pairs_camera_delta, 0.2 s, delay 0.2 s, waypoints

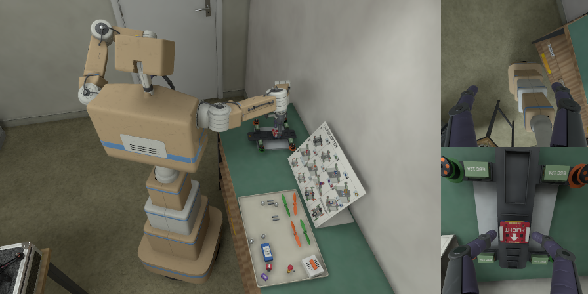R 324 -93 1706, 2 66 75, -6 -75 66, 61, tips 0 -39 146, 0 38 147. L -327 -324 1637, 1 66 75, 97 18 -17, 126, tips 0 75 146, 0 -74 147. Base. Camera 1293, -1 -66 -75

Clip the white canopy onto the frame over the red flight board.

R: position x=-2 y=-8 z=-14 grip=+1 thumb thumb_x=+0 thumb_y=-1 thumb_z=+0 index index_x=+0 index_y=+1 index_z=+0 | L: position x=+0 y=+0 z=+0 rotation rx=+0.1 ry=+0.0 rz=+0.0 | base forward=+0 left=+0 turn_left=+0.0
